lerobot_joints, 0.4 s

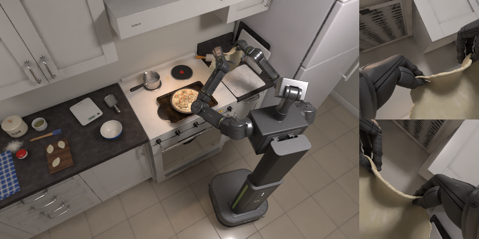R joints 68 13 -40 87 15 -58 36, 705 -23 381, 66 26 -70, 69 15 71, 1, tips 12 30 106, 18 42 106, 4 44 107, -11 38 102, -23 40 92. L joints 64 27 -40 101 12 -62 59, 681 96 383, 71 -29 -64, -69 -14 -71, 0, tips 12 -32 105, 18 -42 105, 3 -43 106, -11 -38 103, -24 -40 92. Torso joints 811. Base. Camera -542 685 1465, 56 -14 -82, -24 -97 0
{"right_j1.pos": 67.9, "right_j2.pos": 12.6, "right_j3.pos": -39.8, "right_j4.pos": 87.2, "right_j5.pos": 15.5, "right_j6.pos": -58.0, "right_j7.pos": 36.2, "right_grip.pos": 1, "right_thumb_x.pos": 12.3, "right_thumb_y.pos": 30.3, "right_thumb_z.pos": 105.5, "right_index_x.pos": 18.5, "right_index_y.pos": 42.4, "right_index_z.pos": 105.6, "right_middle_x.pos": 3.8, "right_middle_y.pos": 44.4, "right_middle_z.pos": 106.5, "right_ring_x.pos": -10.5, "right_ring_y.pos": 38.1, "right_ring_z.pos": 102.2, "right_little_x.pos": -22.8, "right_little_y.pos": 39.8, "right_little_z.pos": 92.0, "left_j1.pos": 63.7, "left_j2.pos": 26.8, "left_j3.pos": -40.2, "left_j4.pos": 101.2, "left_j5.pos": 11.6, "left_j6.pos": -62.0, "left_j7.pos": 59.3, "left_grip.pos": 0, "left_thumb_x.pos": 12.2, "left_thumb_y.pos": -32.3, "left_thumb_z.pos": 104.9, "left_index_x.pos": 18.3, "left_index_y.pos": -42.0, "left_index_z.pos": 105.5, "left_middle_x.pos": 2.8, "left_middle_y.pos": -42.7, "left_middle_z.pos": 105.8, "left_ring_x.pos": -10.7, "left_ring_y.pos": -37.8, "left_ring_z.pos": 102.5, "left_little_x.pos": -23.6, "left_little_y.pos": -40.0, "left_little_z.pos": 91.6, "t1.pos": 810.7, "forward.pos": 0.0, "left.pos": 0.0, "turn_left.pos": 0.0}

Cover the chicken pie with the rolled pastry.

{"right_j1.pos": 68.0, "right_j2.pos": 12.5, "right_j3.pos": -39.8, "right_j4.pos": 87.3, "right_j5.pos": 15.4, "right_j6.pos": -58.1, "right_j7.pos": 36.2, "right_grip.pos": 0, "right_thumb_x.pos": 14.3, "right_thumb_y.pos": 47.3, "right_thumb_z.pos": 99.7, "right_index_x.pos": 16.9, "right_index_y.pos": 32.9, "right_index_z.pos": 101.7, "right_middle_x.pos": 4.0, "right_middle_y.pos": 38.9, "right_middle_z.pos": 103.7, "right_ring_x.pos": -10.4, "right_ring_y.pos": 37.8, "right_ring_z.pos": 101.6, "right_little_x.pos": -23.1, "right_little_y.pos": 40.3, "right_little_z.pos": 92.0, "left_j1.pos": 63.7, "left_j2.pos": 26.9, "left_j3.pos": -40.1, "left_j4.pos": 101.3, "left_j5.pos": 11.7, "left_j6.pos": -62.0, "left_j7.pos": 59.3, "left_grip.pos": 0, "left_thumb_x.pos": 13.9, "left_thumb_y.pos": -46.3, "left_thumb_z.pos": 99.8, "left_index_x.pos": 17.0, "left_index_y.pos": -34.9, "left_index_z.pos": 103.2, "left_middle_x.pos": 3.5, "left_middle_y.pos": -37.8, "left_middle_z.pos": 103.2, "left_ring_x.pos": -10.6, "left_ring_y.pos": -38.4, "left_ring_z.pos": 102.1, "left_little_x.pos": -23.1, "left_little_y.pos": -40.2, "left_little_z.pos": 91.6, "t1.pos": 810.8, "forward.pos": 6.6, "left.pos": 85.4, "turn_left.pos": 0.7}
